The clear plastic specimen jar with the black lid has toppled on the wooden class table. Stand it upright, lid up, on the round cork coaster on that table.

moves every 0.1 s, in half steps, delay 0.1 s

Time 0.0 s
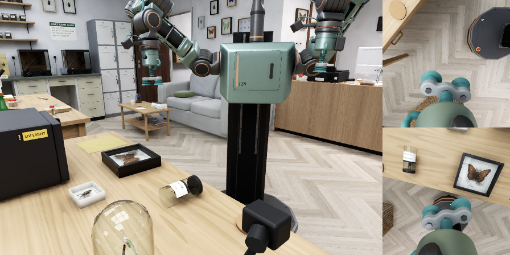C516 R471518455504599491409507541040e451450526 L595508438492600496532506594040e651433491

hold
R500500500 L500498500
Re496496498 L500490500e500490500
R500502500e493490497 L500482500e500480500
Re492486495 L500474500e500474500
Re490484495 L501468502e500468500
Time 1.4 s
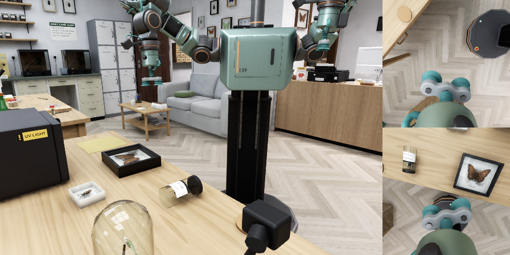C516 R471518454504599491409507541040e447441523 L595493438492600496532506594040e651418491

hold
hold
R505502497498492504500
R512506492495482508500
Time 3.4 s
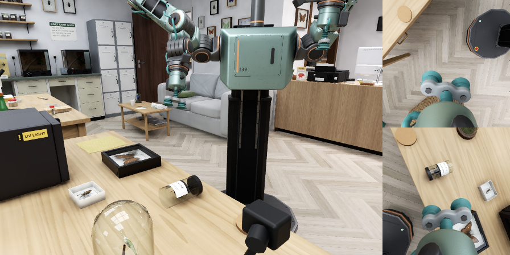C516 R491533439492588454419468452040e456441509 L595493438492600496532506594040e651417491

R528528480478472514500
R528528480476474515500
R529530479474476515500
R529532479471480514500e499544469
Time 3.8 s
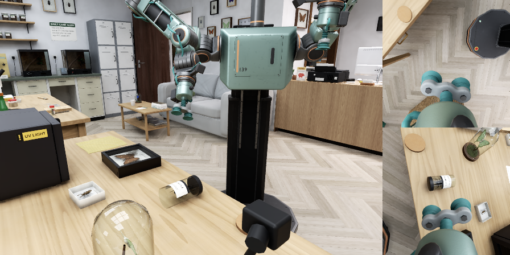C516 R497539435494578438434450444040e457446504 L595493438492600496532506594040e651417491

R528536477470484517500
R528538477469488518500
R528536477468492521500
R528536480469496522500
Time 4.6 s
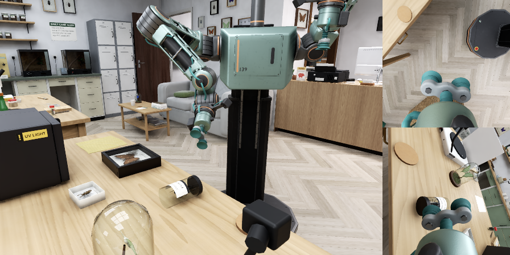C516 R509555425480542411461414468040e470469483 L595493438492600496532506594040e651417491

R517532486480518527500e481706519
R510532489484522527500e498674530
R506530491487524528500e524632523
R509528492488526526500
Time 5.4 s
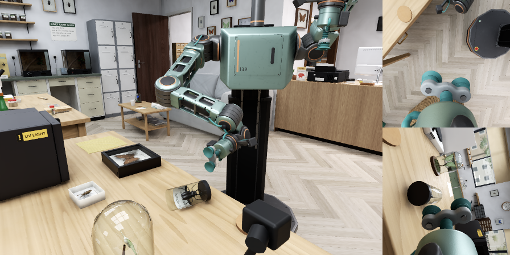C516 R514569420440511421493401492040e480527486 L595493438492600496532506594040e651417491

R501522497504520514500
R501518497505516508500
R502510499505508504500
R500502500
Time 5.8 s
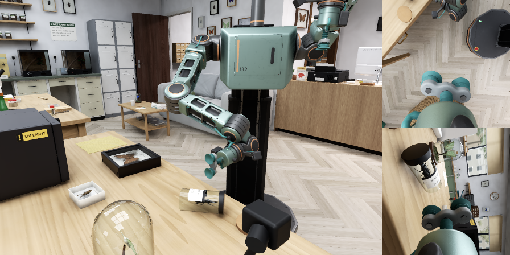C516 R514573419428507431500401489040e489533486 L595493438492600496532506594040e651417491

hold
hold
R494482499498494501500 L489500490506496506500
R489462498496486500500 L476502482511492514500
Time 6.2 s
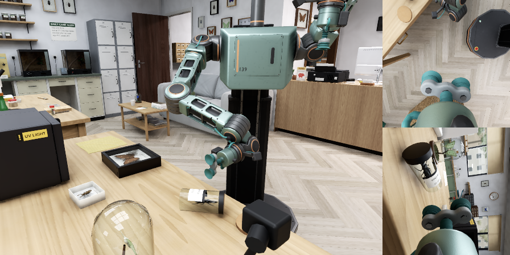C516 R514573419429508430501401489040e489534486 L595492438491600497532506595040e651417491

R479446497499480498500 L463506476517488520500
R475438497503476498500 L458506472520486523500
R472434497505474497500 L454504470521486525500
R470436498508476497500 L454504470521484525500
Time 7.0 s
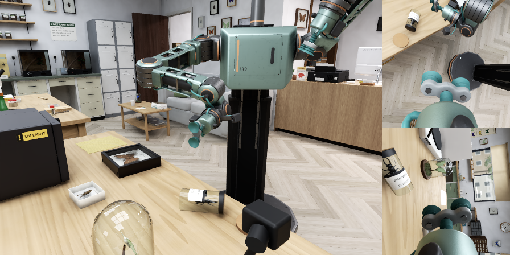C516 R502547419456518412501402479040e464510488 L577495426457588520513484598040e650434474

R458434501521488496500e442420532 L456506469521486525500
R457434504520490494500e452432536 L454506470523484525500
R457434504520494494500e461444532 L454504470522484526500
R456436502520498494500e472440527 L456506469521484525500
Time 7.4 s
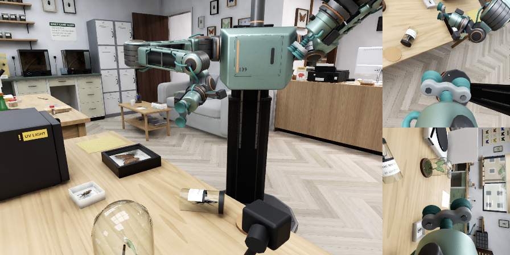C516 R493532419465532412501406465040e452493495 L567496419439574528506469595040e648446466

R454436503519502493500e480424525 L456506469521484525500
R454436506518504491500e482420528 L454506470522484526500
R454434506515506490500e486422530 L454504470522484526500
R454436506514508489500e488428534 L456504469521484525500
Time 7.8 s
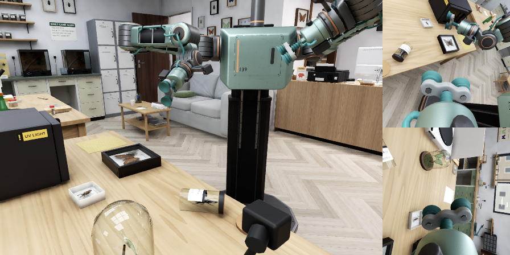C516 R483518420466546418495412453040e446478501 L557497412424557531502455589040e645460460

R455436508510510486500e489430538 L456506469521484525500
R456434509509510485500e490436540 L454506470522484526500
R457434511508510483500e491444541 L454504470522484526500
R460436512504510481500e491448546 L454504470521484525500
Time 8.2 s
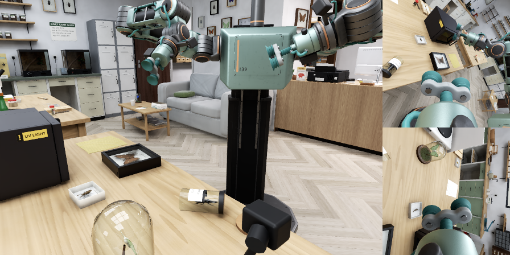C516 R474504422467556424483417447040e444463510 L548498405411536529502441581040e640473456

R464438511501508480500e493452545 L454506470521484525500
R467444512503508482500e493464540 L454506470521484525500
R473454510501506483500e493476533 L458504472520486523500
R481464507499504487500e495480529 L462504474518488521500
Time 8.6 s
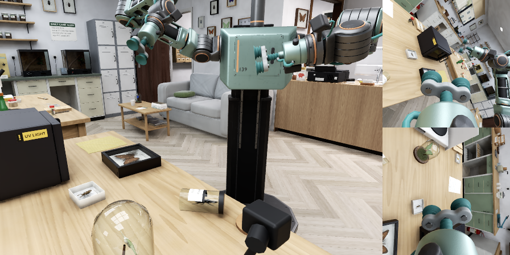C516 R466492425471562427468422447040e442453519 L538499399404515522505430571040e631485456

R492480505 L469504477516488518500
L478504484511490514500
R500500500 L489502490
R500500500500500500500 L495500496501498502500
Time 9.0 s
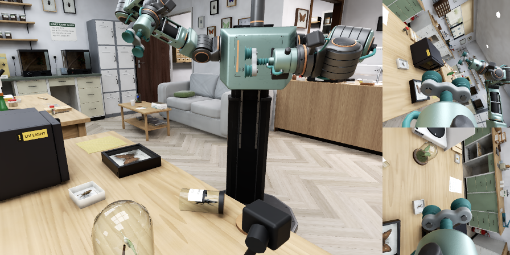C516 R464488426473563427464423448040e441450523 L532500394401502516509423564040e622492457

L500498500
hold
hold
R502500499
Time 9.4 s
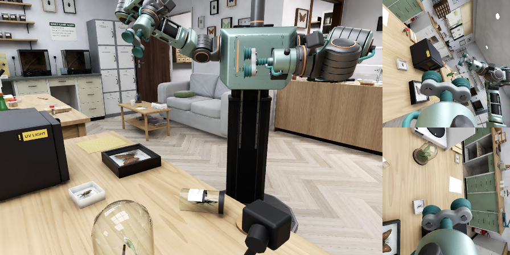C516 R464488426473563427463423448040e441451523 L532500394401501516509423564040e621492457

R502504499 L500504500
R500510500e502510499 L500512500e496512500
R500520500e500520500 L500520500e497522499
R500528500e500528500 L500526500e500530500
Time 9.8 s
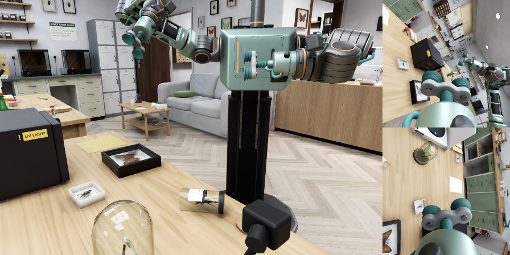C516 R464490426473563427464423448040e441451523 L532502394401501516509423564040e621493457

R500534500e500534500 L500534500e500536500
R500540500e500542500 L500542500e498542501
R500548500e499546498 L500548500e498546501
R500554500e497548499 L500554500e498550501
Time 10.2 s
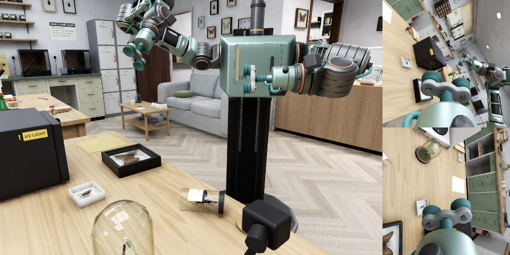C516 R464499425473563427464423448040e441459523 L532510394401501516509423564040e621501457

R500552500e499546498 L500552500e498548501
R501544502e500544500 L500544500e500544500
R501540502e500542500 L501540502e500542500
R501540502e500542500 L501540502e500542500
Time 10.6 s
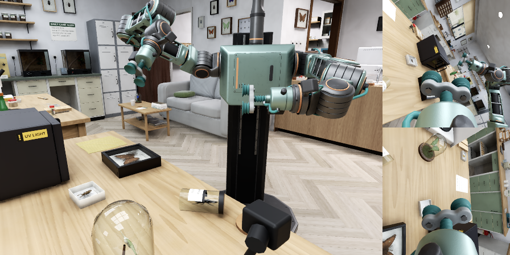C516 R464510426473563427464423448040e441469523 L532521394401501516509423564040e620511457

R500542500e502542499 L500540500e500544500
R500544500e502544499 L500544500e500544500
R502544499e501544497 L500544500e500544500
R502540499e499542498 L500540500e500542500
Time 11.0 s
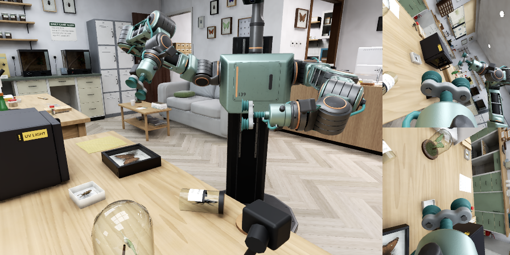C516 R464519425473563427464423448040e441479523 L532531394401501516509423564040e620520457

R500540500e500542500 L500542500e500542500
R501540502e500542500 L501542502e500542500
R501542502e500542500 L500542500e500544500
R500544500e500544500 L500542500e500544500
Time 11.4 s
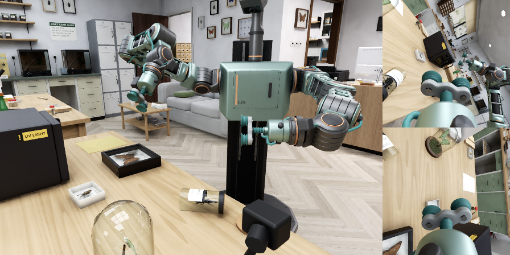C516 R464528425473563427463423448040e441488523 L532540394401501516509423564040e620530457

R500546500e500544500 L500544500e500546500
R500544500e500544500 L500544500e500546500
R500542500e500544500 L501544502e500544500
R500542500e500544500 L501542502e500542500
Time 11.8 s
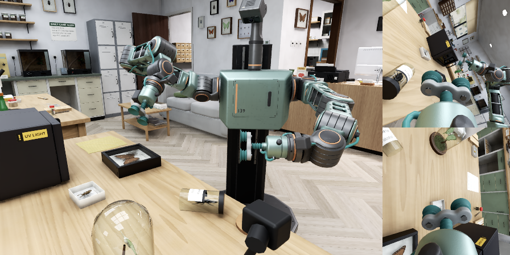C516 R464538425473563427464423448040e441498523 L532550394401501516509423564040e621540457

R501544502e500544500 L500544500e500544500
R501542502e500544500 L500542500e500544500
R500544500e500544500 L500544500e500544500
R500544500e500544500 L500542500e500544500
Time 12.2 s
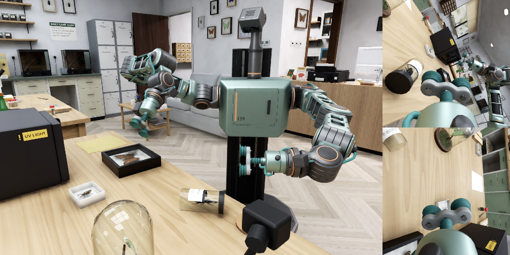C516 R464547426473563427464423448040e441507523 L532559394401501516509423564040e621549457

R500542500e500544500 L500542500e500544500
R500542500e500544500 L500544500e500544500
R500542500e500542500 L500542500e500544500
R500538500e502542499 L500538500e500542500
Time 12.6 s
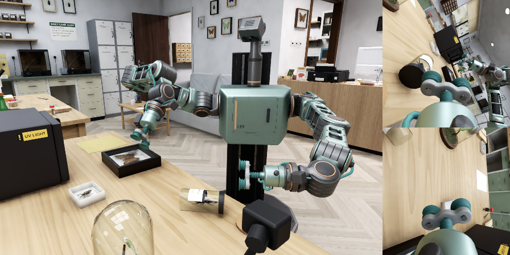C516 R464557425473563427464423448040e441517523 L532569394401501516509423564040e621559457

R500528500e502538499 L500530500e502536499
R501520502e502526499 L501520502e502526499
R501512502e500512500 L503512501e500514500
Le499504498
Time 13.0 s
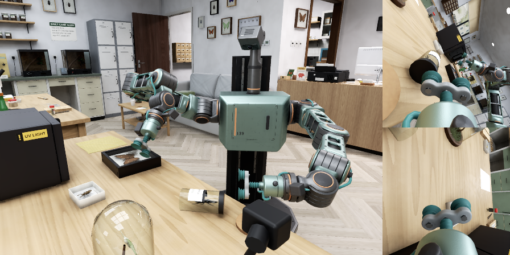C516 R464563426473563427464423448040e441525523 L532575394401501516509423564040e621566457

R500502500 L500502500
hold
hold
hold
L489516502501500502460
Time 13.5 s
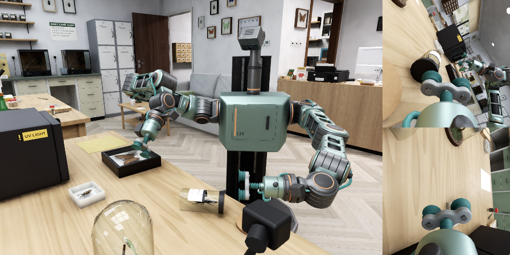C516 R464563425473563427464423448040e441525523 L532575394401501516509423564040e621567457

L477530505
L470526505
L472514504
L472506504
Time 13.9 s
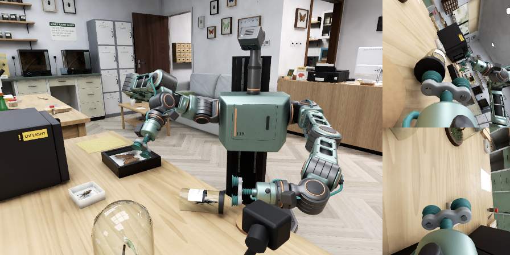C516 R464563425473563427463423448040e441525523 L527580395401501516510423563000e616569458

L474502505
L481500503
R500500500 L487500501
hold
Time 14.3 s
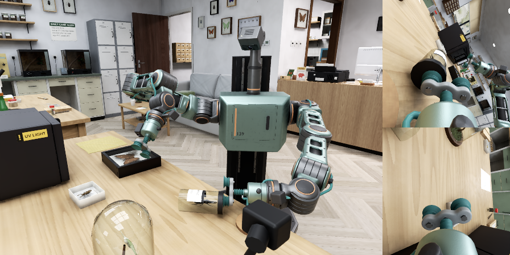C516 R464563426473563427464423448040e441525523 L522580395401502515508423564000e609568460

L496498505
L499492506
L500484504
L503470505
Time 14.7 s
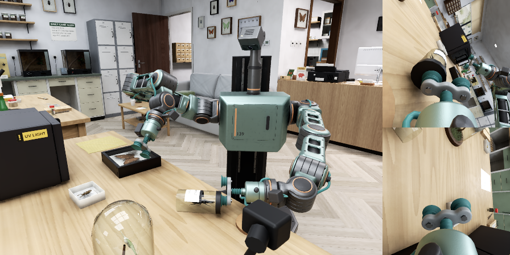C516 R464563425473563427464423448040e441525523 L521579395401503514507423564000e607568461

L502464506
L503474505500504507500
L502490506501506509500
L500498504501506509500
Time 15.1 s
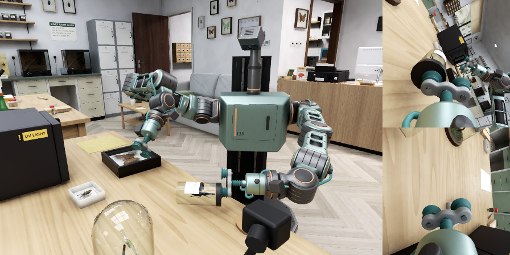C516 R464563425473563427464423448040e441525523 L521574395401503514507423564000e609565460

hold
hold
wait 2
R500498500 L502496506
R500488500e500490500 L503488505500506507500e516492495
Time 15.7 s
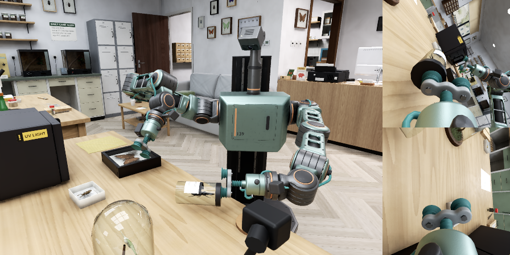C516 R464563425473563427464423448040e441525523 L521574395401502515508423564000e607565461

R501476502e501478502 L503474505e515482493
R501466502e501464502 L503464505502504506500e504464500
R499456503e503456501 L502456506e498454501
R498446501e503450501 L500446504e498446501
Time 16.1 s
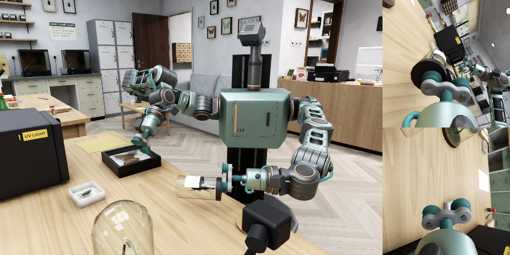C516 R464558425473562427464423448040e441520523 L521569395401501515509423564000e609561460

R500440500e503448501 L500438504e498444501
R500444500e503450501 L502442506e498446501
R501452502e503454501 L502452506e498452501
R500454500e502454499 L500454504e498454501
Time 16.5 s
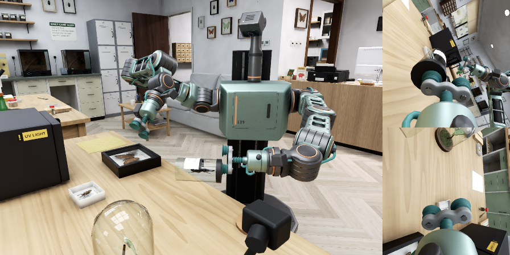C516 R464546425473563427464423448040e441509523 L521557395401501515509423563000e609549460

R500456500e500456500 L500454504e497454502
R500454500e500454500 L500452504e497454502
R499454503e500454500 L500452504e498454501
R499454503e500456500 L500454504e498454501
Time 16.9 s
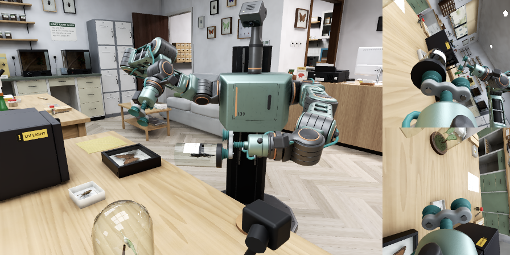C516 R464536425473563427464423448040e441499523 L521547395401501515509423563000e609539460

R500456500e500456500 L502456503e497454502
R500456500e502454499 L500456504e496454500
R500458500e500456500 L500456504e497454502
R498464501e499460498 L502462506e497458502
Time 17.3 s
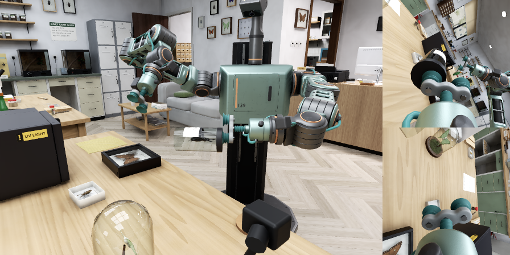C516 R464526425473563427464423448040e441489523 L521537395401501515509423564000e609529460

R498476501e500472500 L502474506e496470500
R500488500 L500488504e497484502
Re503496501
R501500502 Le496502500
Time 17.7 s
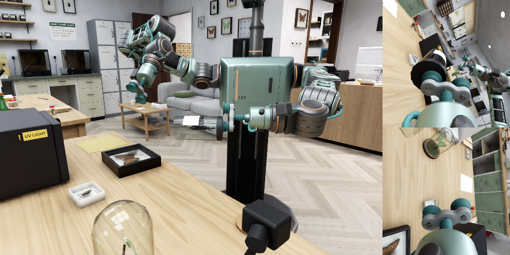C516 R464521425473563427463423448040e441482523 L521531395401501515509423564000e609522460

L502498503e496500500
Re502498499
hold
hold
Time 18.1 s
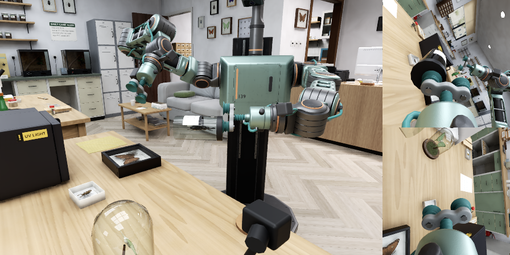C516 R464521425473562427464423448040e441482523 L521531395401501515509423564000e610523460

L513492506496508500500
L527494509488512493500
L539492508481514489500
L544496510478516484500
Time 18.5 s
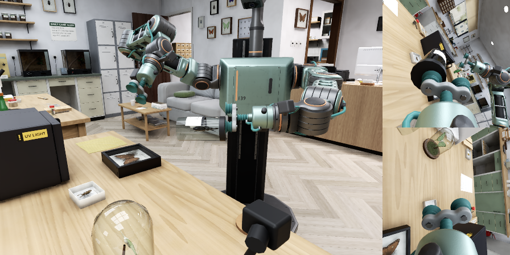C516 R464521425473563427464423448040e441483523 L523531395402506518508426566000e611522459

L544500510476518482500
L542502506476520482500
L538504507478520481500
L535508506478518481500
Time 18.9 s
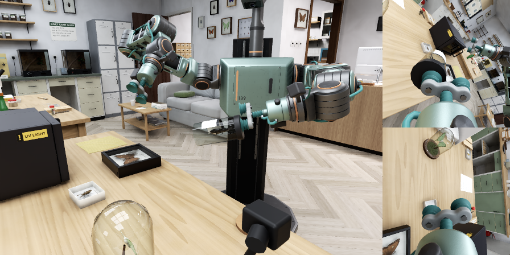C516 R464521425473563427464423448040e441483523 L533531396407526525504438578000e616514458

L533512507478518481500
L532514506478518481500
L529516505478518481500
L527518504478518481500
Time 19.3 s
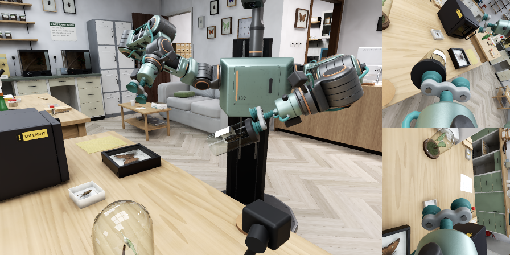C516 R464521425473563427464423448040e441483523 L540534396416547528503453588000e616509459

L524520504480518480500
L523520502480518480500
L520524501480518480500
L517524501479518478500
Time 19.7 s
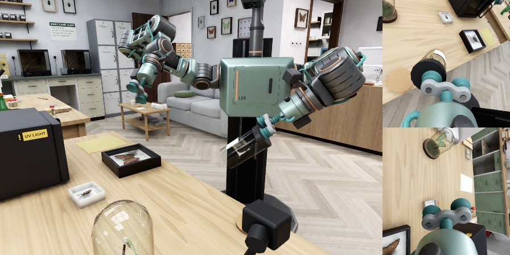C516 R464521425473563427464423448040e441483523 L545539396428565525506469595000e615505459

L514526500480518477500
L513526499480518477500
L511528498482518479500
L509528499480516477500
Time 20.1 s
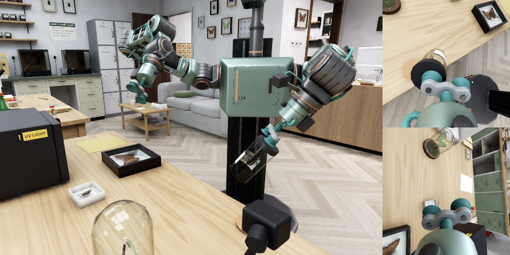C516 R464521426473563427464423448040e441483523 L548545394444581519512486598000e611502461

L507526496479516478500
L505526497480516477500
L503528493480516477500
L500526493480516477500
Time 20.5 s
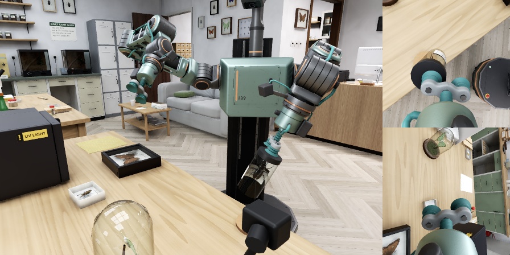C516 R464521426473563427464423448040e441483523 L549551393460591508521501598000e607499463

L498524494483516478500
L498520494484512479500
L497516495488510481500
L498510497493508485500
